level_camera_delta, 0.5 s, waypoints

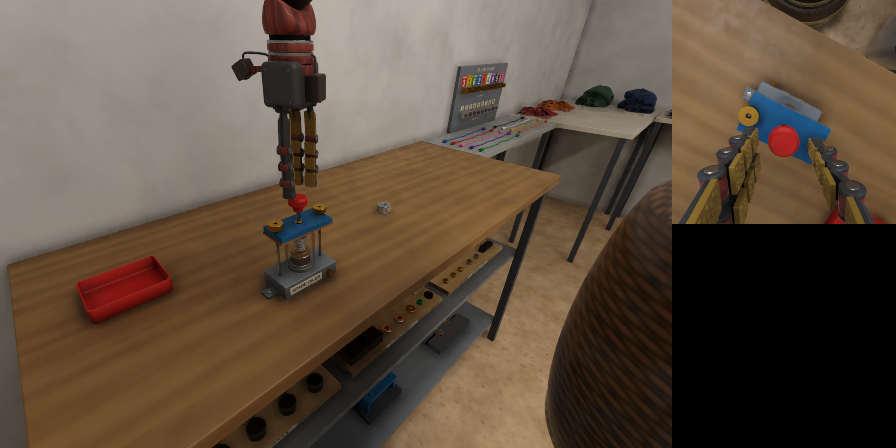R -63 205 516, 0 100 0, -30 0 -95, 48. Camera 409, 1 49 87, 100 -1 0

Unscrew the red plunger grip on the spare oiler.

R500530500500499500472
